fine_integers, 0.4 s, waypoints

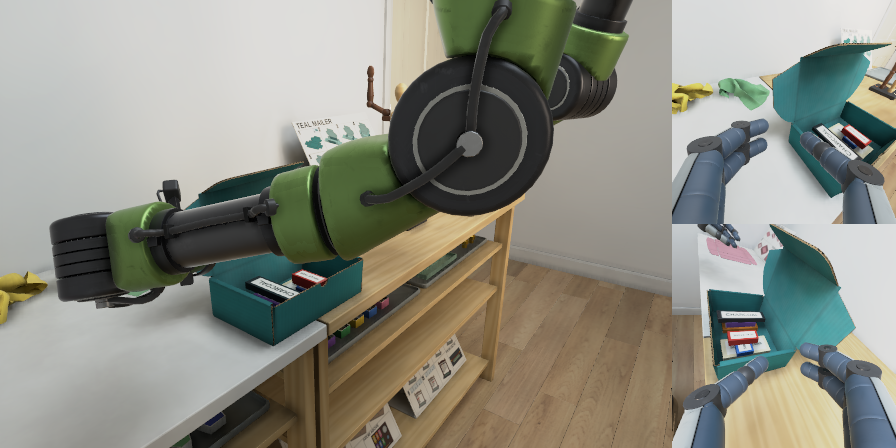R 539 -195 170, 53 74 -42, 84 -36 41, 34, tips 0 -26 145, 12 25 147, -12 25 147. L 544 216 186, 77 -52 -38, -56 -83 0, 34, tips 0 26 146, 12 -25 147, -12 -25 147. Base. Camera -11 559 436, 60 -73 -32, -78 -63 -1
53851,-19477,16963,-18583,-16017,-15206,3369,0,-2572,14535,1151,2530,14677,-1152,2485,14665,54432,21639,18563,22615,-6939,15199,3383,0,2597,14569,1151,-2484,14682,-1152,-2509,14683,0,0,0

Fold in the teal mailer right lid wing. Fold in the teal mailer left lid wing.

54839,-21619,18157,-21820,-9073,-15240,3361,0,-2493,14552,1152,2568,14670,-1152,2552,14656,54417,21642,18553,22617,-6937,15197,3400,0,2619,14575,1152,-2474,14687,-1151,-2539,14690,-4,-21,-1
